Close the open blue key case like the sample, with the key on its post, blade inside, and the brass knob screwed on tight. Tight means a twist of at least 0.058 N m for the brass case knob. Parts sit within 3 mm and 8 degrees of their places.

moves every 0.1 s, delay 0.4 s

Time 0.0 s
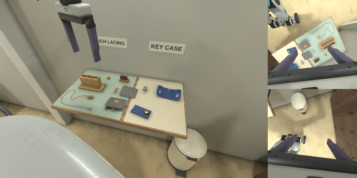C542 R621562246500600500579500439128e614506172 L452555364500600500420500561128e402497309

hold
B504500505
B514500517
B527501533
R501501503 L500502502 B539502548
R500501503 B548502559
L499501501 B554503566
R500500501 B556503568
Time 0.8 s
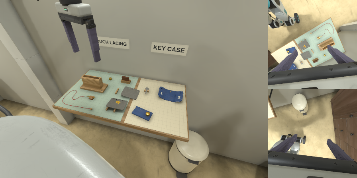C542 R621561246500600500579500439128e613506170 L452555364500600500420500561128e402497310

L499500501 B553503566
B547503559
L499499499 B538503548
B527501534
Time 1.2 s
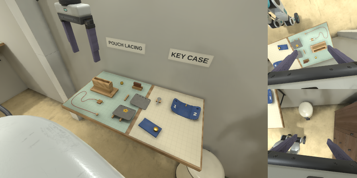C542 R621562246500600500579500439128e611506167 L451555364500600500420500561128e402498309

L501499499 B514500517
R500500497
hold
hold
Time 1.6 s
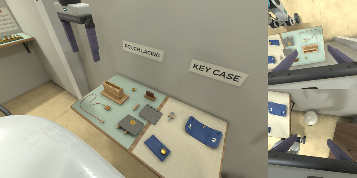C542 R621562246500600499580500439128e613505169 L451555364500600500420500561128e401498308

hold
L501501501
hold
hold
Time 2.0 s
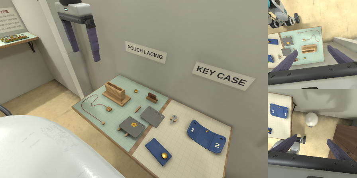C542 R621562246500600500580500439128e614506173 L452555364500600500420500561128e402497309

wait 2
L499500500
L496501501500499500500
L491502501500498499500
L487503501500497498500
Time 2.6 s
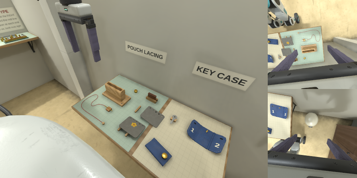C542 R621562246500600500580500439128e614506172 L452555364500600500420500561128e402497309

L485505502500497498500e489509495
L483508502500497498500e488510494
L481510501500496498500
L481513501500496498500
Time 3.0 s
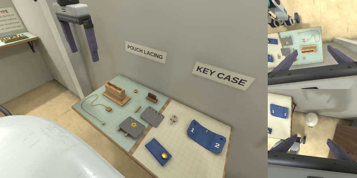C542 R621562246500600500579500439128e614506172 L449556365501600500419501559128e400499309

L483516501499496497500
L485519500499497497500
L489522500499498497500
L495525500498499496500e491529502
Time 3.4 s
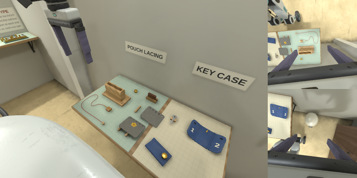C542 R621562246500600500579500439128e614506172 L442559365505600500416504554128e395504306

L502527500497500496500e495534507
L509530501497500496500e499535510
L518532501496500496500e504536514
L528533501495500496500e510536518
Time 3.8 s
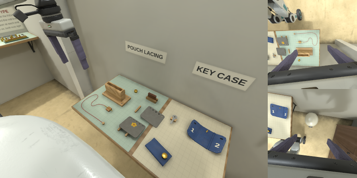C542 R621562246500600500579500439128e614506172 L436568366511599499414510551128e389515305

L537534501495500497500e516535522
L546532500495501498500e523533525
L553528499496502499500e530525528
L557522499497502501500e535520528
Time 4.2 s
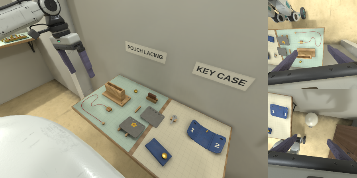C542 R621562246500600500579500439128e614506172 L442581366517598493416518550128e388530309

L557517498499502503500e538514527
L555512497500503504500e539505525
L551506498502504504500e538499522
L547501498504504504500e538497519
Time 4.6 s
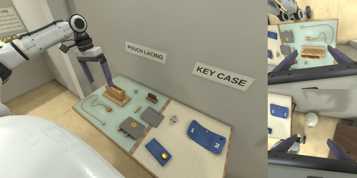C542 R621562246500600500579500439128e614506172 L463595366519597486417524550128e398544320

L541499498506504505500e534494515
L535496499506503505500e530488512
L530495500506503505500e529489510
L524494501506502504500e523489507
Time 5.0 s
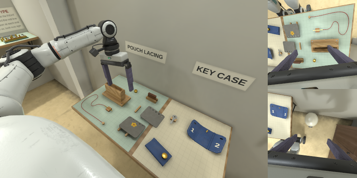C542 R621562246500600500579500439128e614506172 L486599365512598486418518555128e415547331

L518495500505501503500e518489505
L513495501504501502500
L509497501503501501500
hold
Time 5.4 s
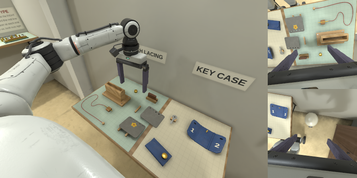C542 R621562246500600500580500439128e614506172 L501597364503600494420506560128e430543337

hold
hold
R496504507500500500460 L500500499500500500460
R491509516500500500460 L500500499500500500460
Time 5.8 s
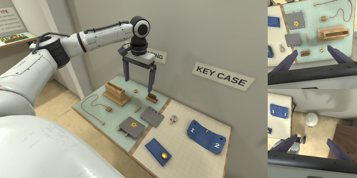C542 R621562246500600500580500439128e614506172 L506596365500600500421500561128e436540338

R485514528500500500460 L500500500500500500460
R480519536 L500500500500500500460
R477522541500500500460e498491539 L500500500500500500460
R476523542501500500460e496492542 L500500500500500500460
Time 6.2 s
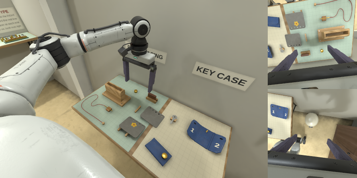C542 R619563248500600500579500439128e614506173 L506596365500600500421500561128e436540338

R476523543501500500460 L500500500500500500460
R476523542501500500474 L500500500500500500460
R477523542 L500500500500500500470
R477522543
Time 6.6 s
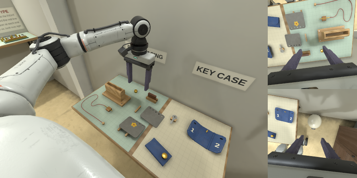C542 R611571264500600499579499439063e614502187 L506595364500600500421500561088e436540338

R477522543e486506545
R476523542e484508544
R477526540e484513542
R479529539e483517540
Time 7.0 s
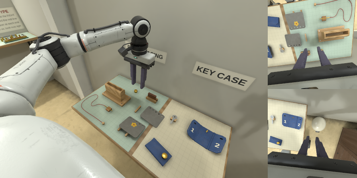C542 R600581282500600499579499439026e612502207 L506595364500600500421500561042e436540338

R482535534e484522536
R485541529e485525531
R489545523
R491544518
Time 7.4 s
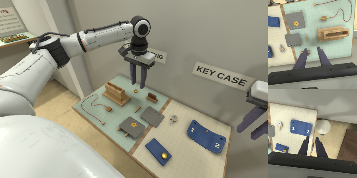C542 R590593300500600499579500439026e605506227 L506595364500600500421500561042e436540338

R494535512
R496524508
R499512505
hold
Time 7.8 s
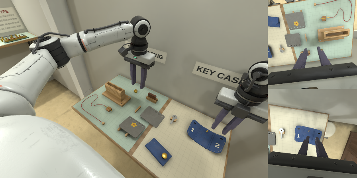C542 R584610312500600499579500439026e598517241 L506595364500600500421500561042e436540338

hold
hold
hold
R501504505
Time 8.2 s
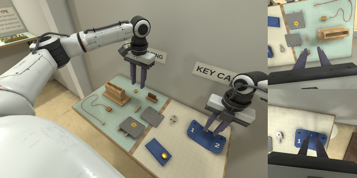C542 R582619315500600500579500439026e595525246 L506595364500600500421500561042e436540338

R501509509
R501513507
R501513503
R500508501
hold
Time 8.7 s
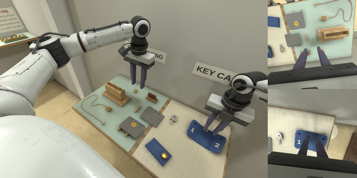C542 R583620317500600500579500439026e595526247 L506595364500600500421500561042e436540338

hold
R501500500500500500493
hold
R500500500
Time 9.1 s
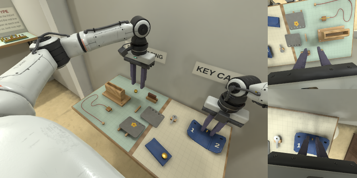C542 R583625318500600500579500439026e593530249 L506595364500600500421500561042e436540338

R500500500500500500493
hold
R500500500500500500496
hold
R500500500500500500497
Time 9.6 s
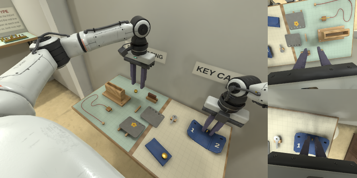C542 R583625318500600500579500439019e593530249 L506595364500600500421500561042e436540338

hold
hold
hold
hold
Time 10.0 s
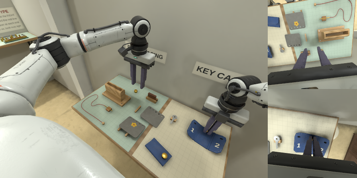C542 R583625318500600500579500439006e593530249 L506595364500600500421500561042e436540338

R500492500500500500504
R498482500
R489475500
R479474499500498500500
R466484492500496500500e494481501
R457498485499496500500e492484502
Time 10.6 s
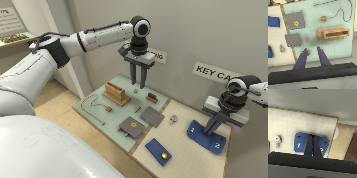C542 R583624318500600500579500439003e593529248 L506595364500600500421500561042e436540338

R457511483499496500500
R462517485500497501500
R472518489500498501500
R482515494
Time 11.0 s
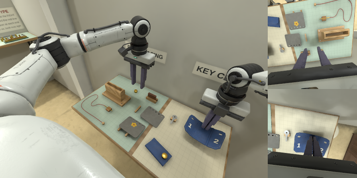C542 R574614317500600500581500442003e592521248 L506595364500600500421500561042e436540338

R491508498
hold
R500500500
hold
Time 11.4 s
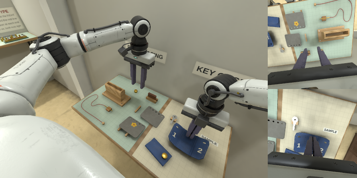C542 R558620310500600500584500445003e589520250 L506595364500600500421500561042e436540338

hold
R500505500
R500509500500500500519
R500507500
hold
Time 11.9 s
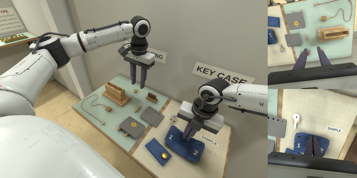C542 R556622310500600500584500445003e588521251 L506595364500600500421500561042e436540338

hold
hold
hold
hold
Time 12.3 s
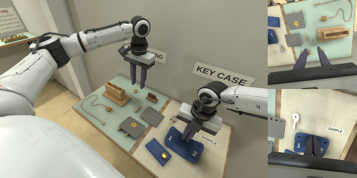C542 R556625310500600500584500445006e588523251 L506595364500600500421500561042e436540338

hold
R501490500
R503481497501500501500 L501501499
R514481484503501503500 L506502496
R526485471504503506500e538482461 L514505492
R532487463505503508500e544486450 L524509486
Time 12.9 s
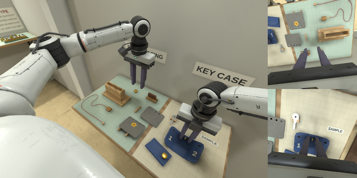C542 R556625310500600500584500445022e588523251 L506595364500600500421500561042e436540338

R532489461505503509493e543491443 L532513482
R532491461505503509500e538497440 L536515479
R531491464505503508500 L538516477
R524493471504503506494 L539516477
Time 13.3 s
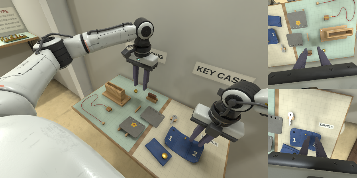C542 R563617301494600505582508443022e597516242 L510597362500600500421500561042e438541338

R516495481502502504500 L539516478e533506497
R508498491500501502497 L538516478e534506495
L538517478e535507493
R500500500 L537518479e534506492
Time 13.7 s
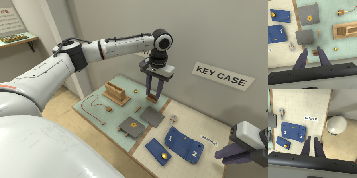C542 R577613285482597515578523441008e614515216 L526604353500600500421500561042e450544339

L534517480
L526512485
L517508490
R500500500 L508504496
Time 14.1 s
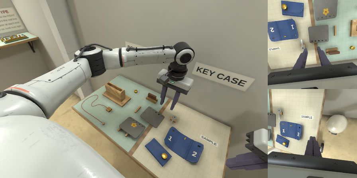C542 R580612282480597516576526440000e618516207 L542612343499600500421499561042e466547337

L502502499
hold
hold
L499507502500502500496
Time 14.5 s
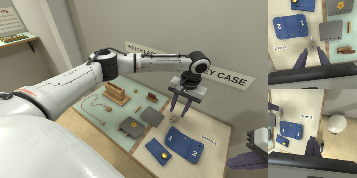C542 R579611282480597516576526440000e617516206 L552616337500600500421500561042e477548333

L499515504500503500500
L499519503
L500517501500501500500
L500510500
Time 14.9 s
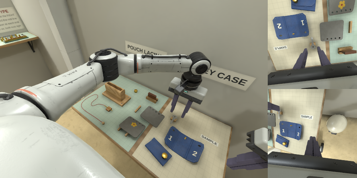C542 R580611281480597516576526440000e617516206 L553616337500600500421500561042e477549333

L500503500
hold
L500499500500500500493
L500500500
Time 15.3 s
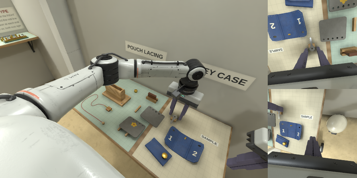C542 R580611281480597516576526440000e617516206 L552623338500600500423500563038e477552332

L500500500500500500493
hold
L500500500500500500493
hold
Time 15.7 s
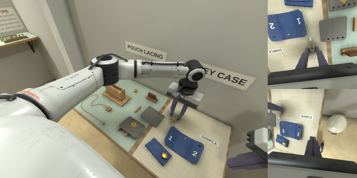C542 R580611281480597516576526440000e617516206 L552624338500600500423500563031e477552332

hold
L500500500500500500504
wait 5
L500500500500500500510
L500500500500500500504
hold
L501500501
L501500502500500500493
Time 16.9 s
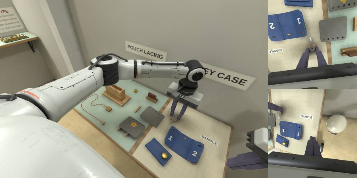C542 R580611281480597516576526440000e617516206 L552624338500600500423500563028e477552332

L501500501500500500493
hold
L500500500500500500493
L500500500
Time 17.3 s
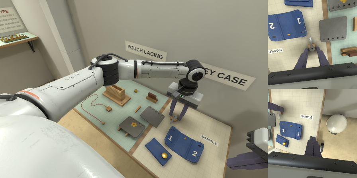C542 R580611281480597516576526440000e617516206 L552624338500600500423499563032e478552332

hold
hold
L500500500500500500493
L500500500500500500504
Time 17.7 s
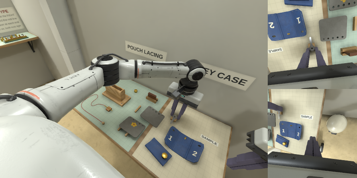C542 R580611281480597516576526440000e617516206 L552624338500600500423500563023e478552332

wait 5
L501492497
L502484491
L504484476
L506489461500499500500
L508494452e512499495
L508499452e515501493
L507504463499499500500e511503494
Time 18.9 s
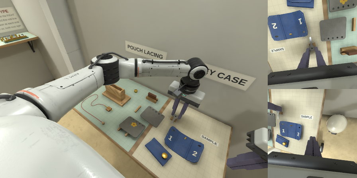C542 R580611281480597516576526440000e617516206 L553620337500600500422500563023e478551332

L504507476
L502505489
L500502497
hold
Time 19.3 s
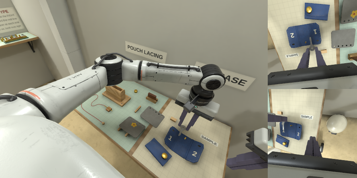C542 R580612282480597516576526440000e617516207 L556618318500600501422499562023e482551330

hold
L500504500
L500508500500501501500
L499510500
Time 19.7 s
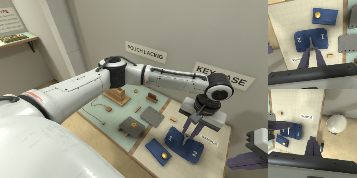C542 R580611281480597516576526440000e617516207 L557620311500600500421500562023e484552329

L500509500
L500508500
L500507500500500499510
L500505500500500499506
hold
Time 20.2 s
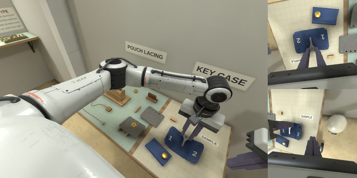C542 R580611281480597516576526440000e617516207 L557622311499600500422499562023e484554329

hold
hold
hold
hold
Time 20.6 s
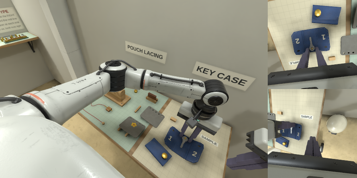C542 R580611281480597516576526440000e617516207 L557625311500600500422500562033e484555328

hold
L500491500
L498482501500500500493
L489479502498500497500
R499500501 L478482504494500493500
R493502504502500502500 L468490505491500490500
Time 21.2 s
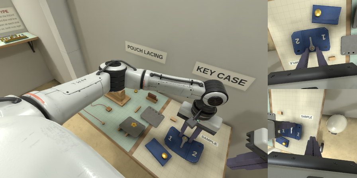C542 R580611281480597516576526440000e617516207 L557625311500600500422500562029e484555328

R486504509503500504500 L463498506490500488493
R478508513505500506500 L461502505490500487500
R470510518506500508500e499511512 L462503506490500488494e431505501
R466511520507500510500e499514514 L474508504493500492500
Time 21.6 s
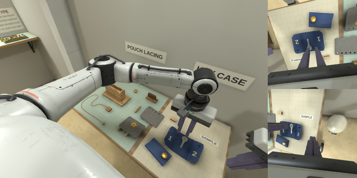C542 R579612282479597516576526441000e617516207 L550617313507600495422509562022e475553333

R466510522508500510500 L487512502496500497497
R467510521508500509500 L496510500
R468510519507500509500 L499504501
R474508515506500508500 L500500501500500500500
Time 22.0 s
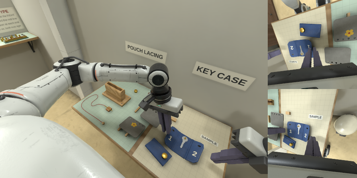C542 R568615288470592523573538443000e618520210 L534618315525595481426532559008e445557336

R483505511504500505500
R492502506503500502500 L500500500
hold
hold
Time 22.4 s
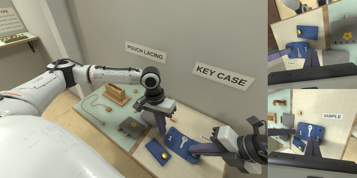C542 R554620297457584533566554448000e617528216 L532621315526594479426534559000e439558335

hold
R500500500
R500501500 L500501500
R500505499 L500505499
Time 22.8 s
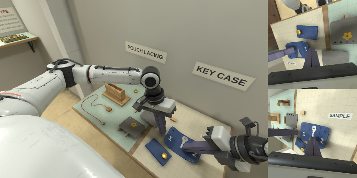C542 R551621299455582535565557450000e616531218 L532621315527594479427534559000e439558335

R500510499 L501510499
R500509500 L502509498
R500506500 L503506497
L504502497
R500502499 L504498497
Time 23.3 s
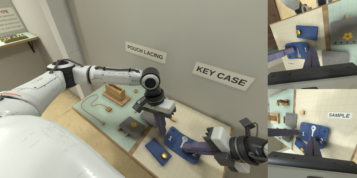C542 R551622299455582535565557450000e616532218 L532622315527594479426534559000e439559335

L505494497
L505490496
L507488494499500498500
L509488493497500497500
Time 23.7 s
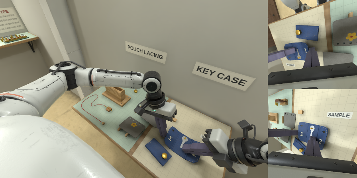C542 R551624299455582536565557450000e616533219 L534624314527594479427534559000e441560335

L511490492497500496500
L512492491497500496500
L513495490497500496500
L513498490497500496500
